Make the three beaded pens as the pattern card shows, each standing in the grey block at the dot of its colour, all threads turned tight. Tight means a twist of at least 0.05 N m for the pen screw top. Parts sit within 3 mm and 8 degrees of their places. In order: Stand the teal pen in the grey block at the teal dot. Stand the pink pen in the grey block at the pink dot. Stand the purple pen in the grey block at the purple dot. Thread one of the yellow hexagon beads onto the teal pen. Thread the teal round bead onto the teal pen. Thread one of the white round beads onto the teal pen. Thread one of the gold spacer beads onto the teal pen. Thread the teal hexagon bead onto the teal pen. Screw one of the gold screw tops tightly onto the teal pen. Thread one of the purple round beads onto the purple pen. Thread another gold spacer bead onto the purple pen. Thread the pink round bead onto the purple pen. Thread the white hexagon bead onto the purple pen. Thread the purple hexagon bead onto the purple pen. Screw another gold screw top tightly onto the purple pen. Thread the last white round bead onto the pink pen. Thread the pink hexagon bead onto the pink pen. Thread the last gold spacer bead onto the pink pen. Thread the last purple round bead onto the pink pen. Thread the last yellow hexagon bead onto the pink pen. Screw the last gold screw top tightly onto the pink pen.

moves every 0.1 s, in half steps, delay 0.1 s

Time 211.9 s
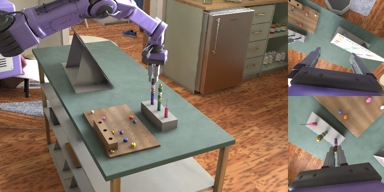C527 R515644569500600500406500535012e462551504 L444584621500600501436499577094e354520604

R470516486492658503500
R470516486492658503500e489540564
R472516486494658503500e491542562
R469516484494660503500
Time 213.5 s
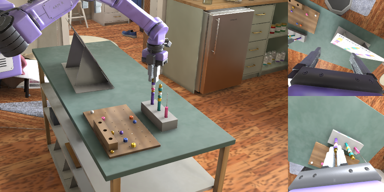C527 R515644569500600500588500453012e447544526 L444584621500600501436500577094e354520604

R473518480497502507500
hold
R473518480497474507510
R473518480497426507500
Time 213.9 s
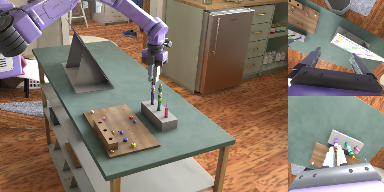C527 R515644569500600500588500452012e447544526 L444584620500600501436500577094e354520604

R473518480497380507500
R473518480499352508500
R473518480499342508500
R471518482499340508500
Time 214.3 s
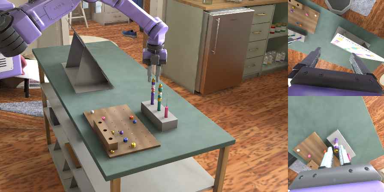C527 R515644569500600500599500512022e449544523 L444584621500600501436500577094e354520604

R469518482497338507500
R469518484497338507500
R469518484497338507500
R469518484499338506500e543572490
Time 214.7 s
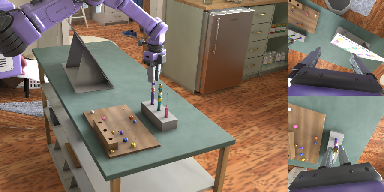C527 R515644569500600500553500585022e453544518 L444584621500600501436500577094e354520604

R469518484499336506500
R469518484497336507500
R470516486497336507500
R470514488497336507500
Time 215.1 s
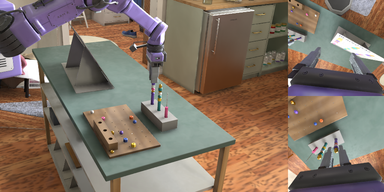C527 R515644569500600500467500594022e457546511 L444584620500600501436500577094e354520604

R470514490497336507500
R470514490497334507500
R468516488497334505500
R468514488499334504500e524574511
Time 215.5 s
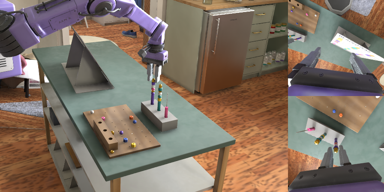C527 R515644569500600500406500534022e461550506 L444584621500600501436500577094e354520604

R468514490499334504500e522576513
R471512492499334504500
R473510494499334504500
R473510494499334504500
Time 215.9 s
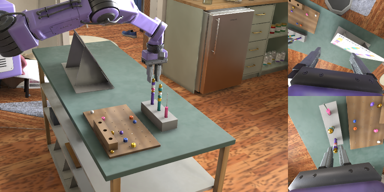C527 R514644569500600500415500448022e464554501 L444584620500600501436500577094e354520604

R471510496499334504500
R471510496499334504500
R469510496499332504500e507566537
R469508496498332502500e507564537
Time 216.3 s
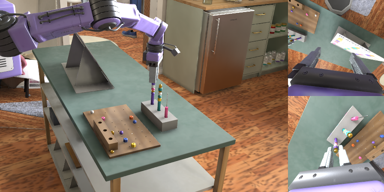C527 R515644569500600500487500401022e466559498 L444584621500600501436500577094e354520604

R469508496498332502500e505564536
R469508498500332502500
R470508500501358504500
R469508498498406502500
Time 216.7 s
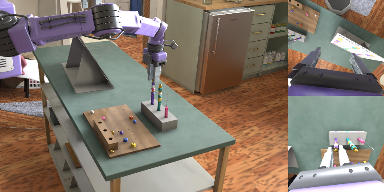C527 R515644569500600500569500427022e467564495 L444584621500600501436500577094e354520604

hold
hold
R470506500498490502500
hold
